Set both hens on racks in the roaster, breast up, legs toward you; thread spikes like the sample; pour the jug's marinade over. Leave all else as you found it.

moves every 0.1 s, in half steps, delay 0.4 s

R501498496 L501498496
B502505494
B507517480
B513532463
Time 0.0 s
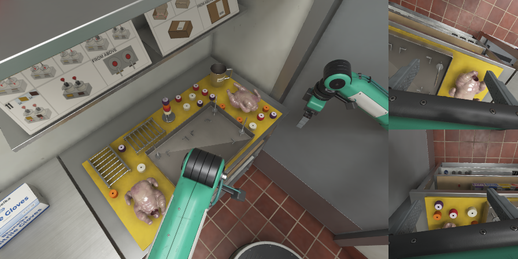C558 R607668368501600500443501418110e686650335 L502657288500600499443499418110e474614201

B517542452
B518544450
B516540454
B511527469
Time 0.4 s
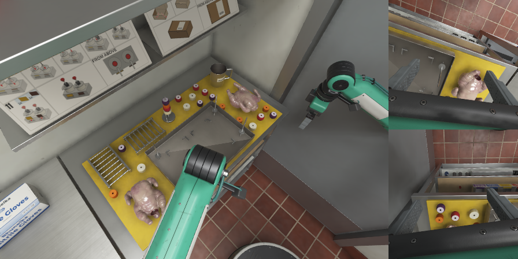C558 R611668366500600500440500420110e687650332 L503657291499600499440499420110e471614202

B505511486
hold
hold
hold
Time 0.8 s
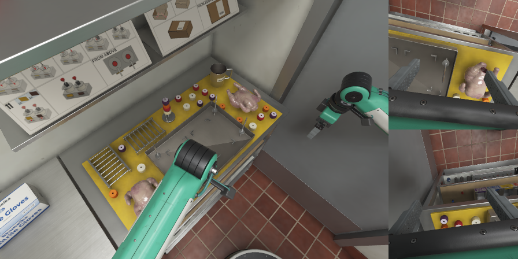C558 R616667353501600501430501429110e689650310 L499657294500600500429500429110e457614212

hold
hold
hold
hold
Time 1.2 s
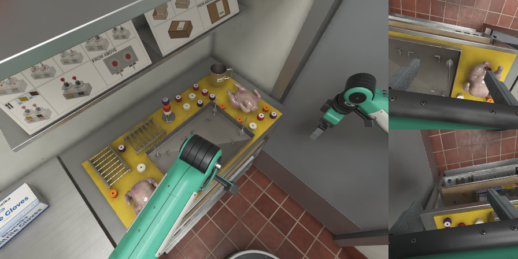C558 R619668354500600500429500430110e689650307 L501657296499600499428499430110e456614215

hold
hold
R499476496e506466510
R499456496e513440513
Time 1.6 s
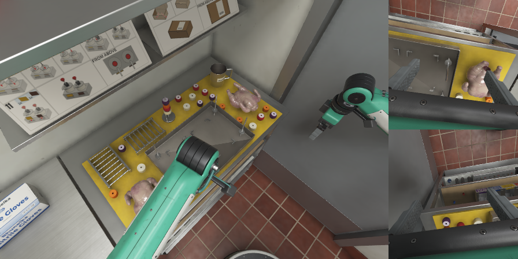C558 R618668353501600500429501430110e689650307 L500657295500600499428499430110e455614214

R501448496e518428512
R501452496e514434509
R501470496e506456508
hold
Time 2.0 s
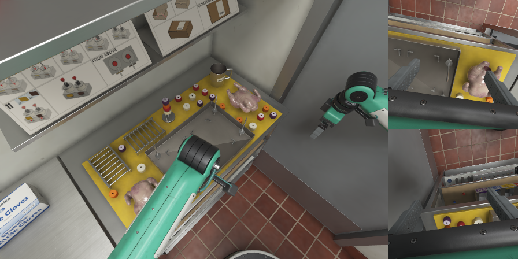C558 R618665354501600500429501430110e690648307 L500657295500600499428499430110e456614214

hold
hold
hold
R501496496
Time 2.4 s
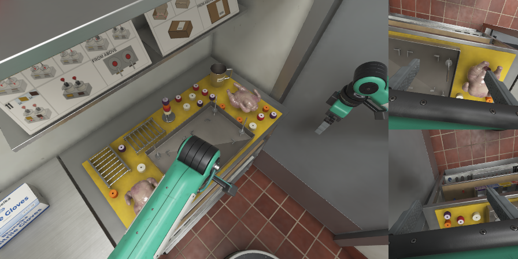C558 R618658353501600500429501430110e692636309 L500657295500600499428499430110e456614214

R501496494
R501494494
hold
hold
hold
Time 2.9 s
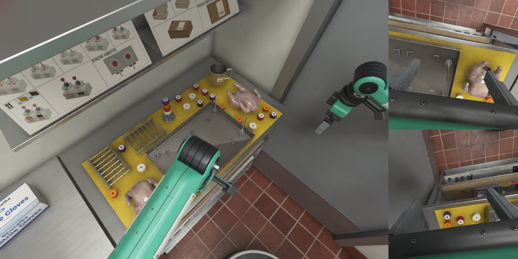C558 R618658353501600500429501430110e692636309 L500657295500600499428499430110e456614214

B503500500
B510500500
R499498496 B521500500
B531500500
B540500500
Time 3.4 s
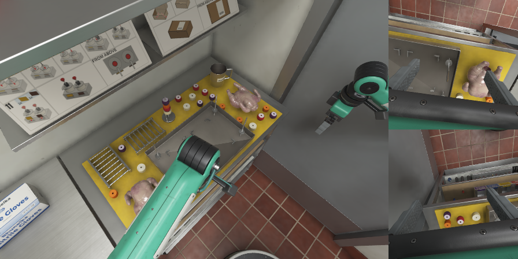C558 R618657353501600500429501430110e692636309 L500657295500600499428499430110e456614214

B547500500
B552501500
B554501500
B554500500
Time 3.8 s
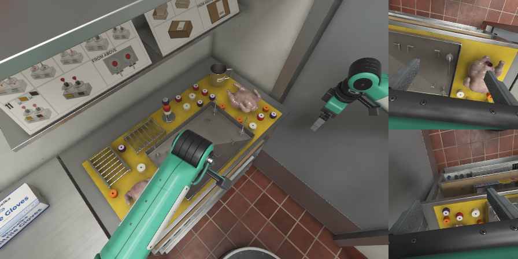C558 R613657358500600500429501430110e687636315 L495656300499600500428499430110e450614220

B554500500
B551500500
B547500500
B539500500
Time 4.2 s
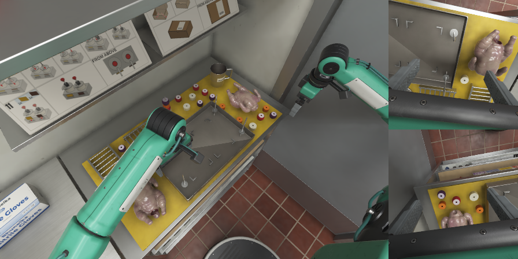C558 R597657374501600500429501430110e672636330 L479657316500600499428499430110e435614235

B530500500
B520500500
B510500500
hold
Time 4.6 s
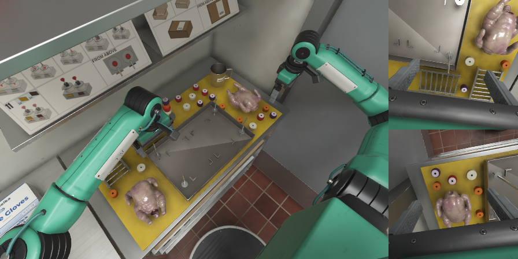C558 R582657390501600500429501430110e657636346 L464657332500600499428499430110e420614251

hold
hold
R498498500
hold
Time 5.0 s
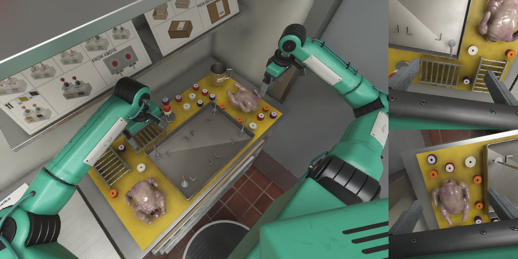C558 R575657397501600500429501430110e650637352 L457657339500600499428499430110e413614258

hold
hold
hold
hold
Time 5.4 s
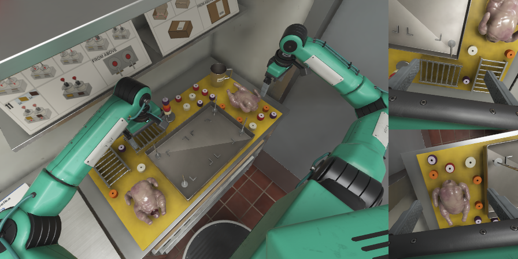C558 R576657396501600500429501430110e650636353 L458657338500600499428499430110e413614258

R498498498
R496500501502500500500
R491504504506500501500
R484506507509500504500e497498503
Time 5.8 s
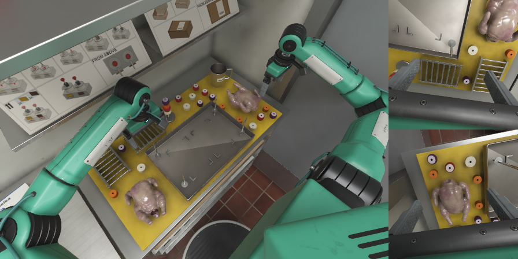C558 R576657397501600500429501430110e650636353 L458657339500600499428499430110e413614258

R479508510511498505500e495502505
R474512515513498505500e492502506
R469512518515496507500e492500506
R466512521517496508500e492500506
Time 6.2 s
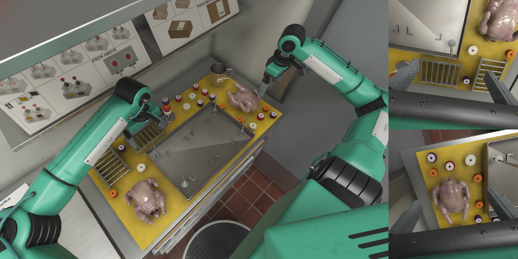C558 R575658397500600502429501430110e650635353 L458657339500600499428499430110e413614258

R460514522521496509500e490502508
R453514524522494511500e490504508
R449512525524490512500e488504509
R443510526526488512500e488506509
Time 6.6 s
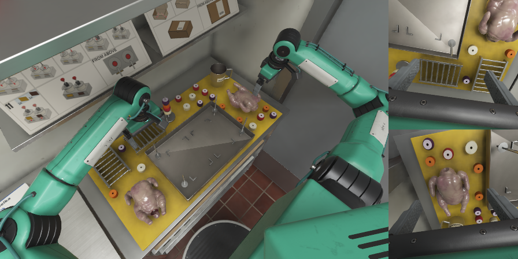C558 R569661401496599511430505429110e649636354 L458657339500600499428499430110e413614258

R437508525530488513500e485506511
R429504523531484515500e485506511
R424498520533480518500e481508512
R417494514535478518500e483508512
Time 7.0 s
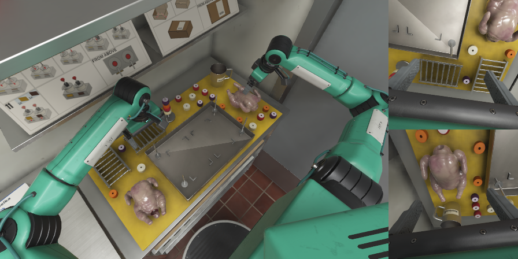C558 R559664407488596526433511427110e647637355 L458657339500600499428499430110e413614258

R410488506537474519500e480506514
R406480499537470519500e478504515
R398468489540468523500e478502515
R388450481544464531500e476500517
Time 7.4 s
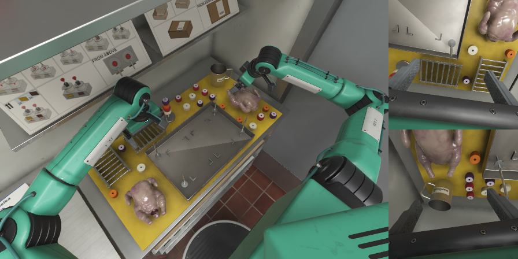C558 R544665413475586544440521423110e644638358 L458657339500600499428499430110e413614258

R382426469545460537500e478496517
R384408453544454539500e475490519
R388400431544450539500e475490519
R398398407544444539500e476490517
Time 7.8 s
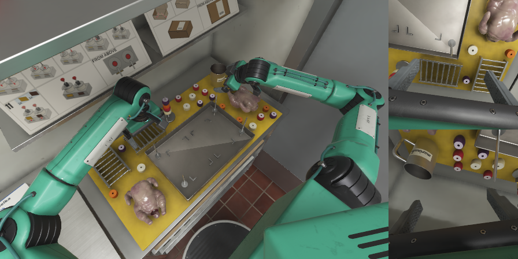C558 R524662414453567557452535420110e640638361 L458657339500600499428499430110e413614258

R409402385543440536500e478486517
R428412375542440530500e480482518
R445416371544440524500e480478518
R464424377545444518500e482474516
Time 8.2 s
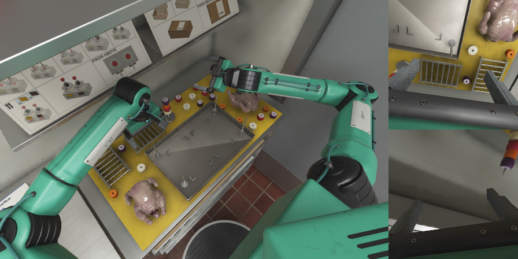C558 R500645405421532553467551421110e635636365 L458657339500600499428499430110e413614258

R479430384546448515500e478468515
R490442391547452511500e480470514
R499456395548454507500e483468512
R506474401547456500500e487466511
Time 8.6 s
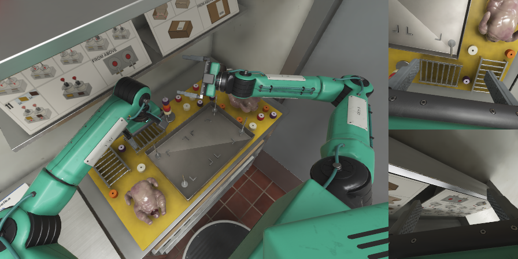C558 R483626380402500519487570429110e630632368 L458657339500600499428499430110e413614258

R515492407548458495500e484468509
R521508417548460488500
R526522430549464484500
R529532445549466482500
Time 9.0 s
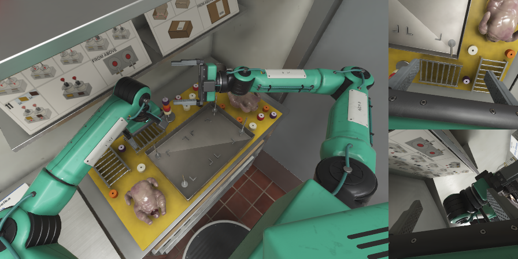C558 R481615357402493481502589455110e627625371 L458657339500600499428499430110e413614258

R532540460548470478500e491464502
R536544475547476476500e494458501
R539546490547480474500e498462500
R540546505547484474500e496468499
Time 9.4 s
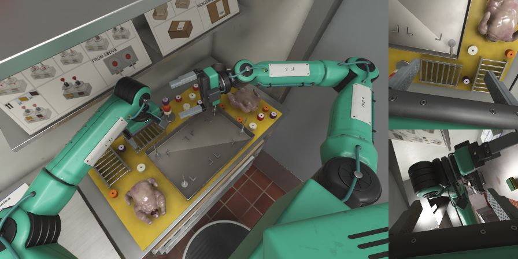C558 R485616340412511454517598492110e626618372 L458657339500600499428499430110e413614258

R541544520547488472500e494468499
R540540530545494471500e498470498
R540534540543498473500e501470496
R541526546541500474500e503470495
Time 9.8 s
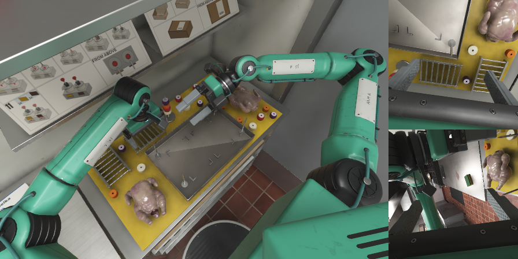C558 R492626335426543448531590530110e626610372 L458657339500600499428499430110e413614258

R542518549539502474500e503470495
R540512550538506476500e503472495
R537506552536508477500e501478496
R537502552534508479500e499480496
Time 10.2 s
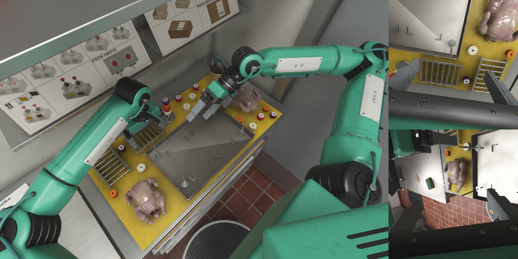C558 R501635342440572464545567559110e626604371 L458657339500600499428499430110e413614258

R536498549529508482500e503482495
R534492547526510483500e501480494
R533490542526510485500e503482495
R529488535523510489500e503486495
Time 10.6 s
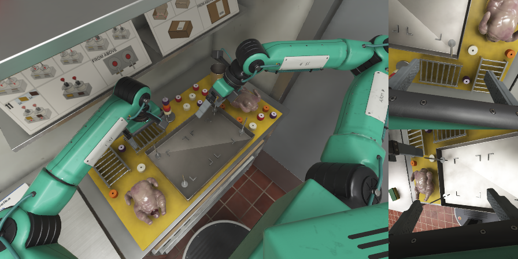C558 R510639354454588488557540572110e628598369 L458657339500600499428499430110e413614258

R526488531519508490500e501486494
R522488528516508491500e501488496
R517488522514506493500e498490498
R515490516512506494500e498490498
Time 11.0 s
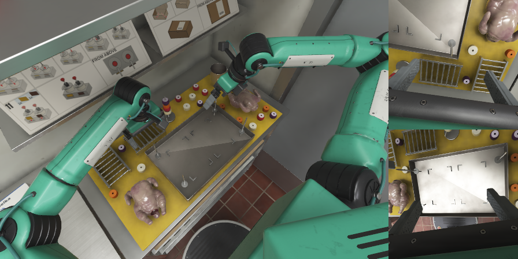C558 R517638365465593510566517574110e629595368 L458657339500600499428499430110e413614258

R510492509507504495500e498494500
R505494503
hold
hold
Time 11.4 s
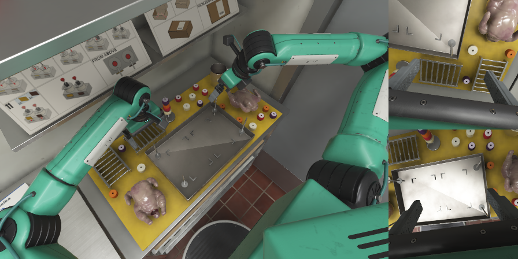C558 R522636372472593523570504571110e630593366 L458657339500600499428499430110e413614258

hold
R499498496502500500500
L501498496500498500500
R501498496 L503496497498486498500
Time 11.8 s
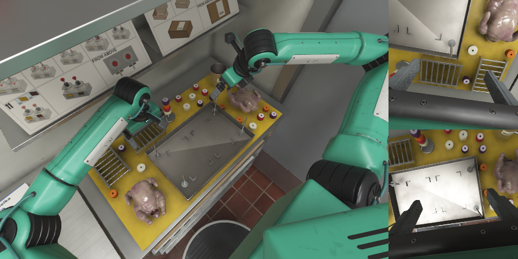C558 R524635374474593526572500570110e631592366 L458657339500600499428499430110e413614258

L506492499497472495500
L510486502494452492500
L514482503494434488500
L518480504495426485500
L518480504495424485500
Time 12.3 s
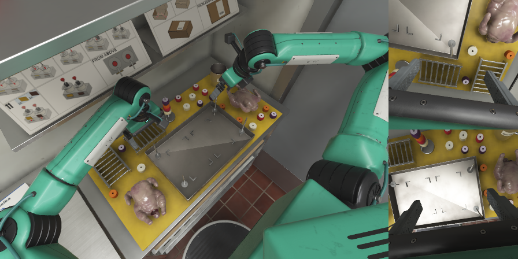C558 R524635374474593527572500570110e631592366 L458657339500600499431499427110e413614258

L515480506497422485500
L517478508502422484500
L516478510504422484500
L514478509506422485500
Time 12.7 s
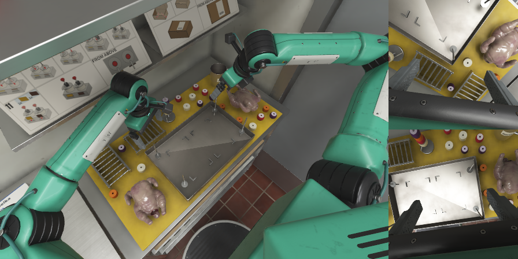C558 R524635374474593527572500570110e631592366 L461654340509600497469500405110e414615259

L514478509507422485500
L514478511509422486500
L512480511511422488500
L510478510512422491500
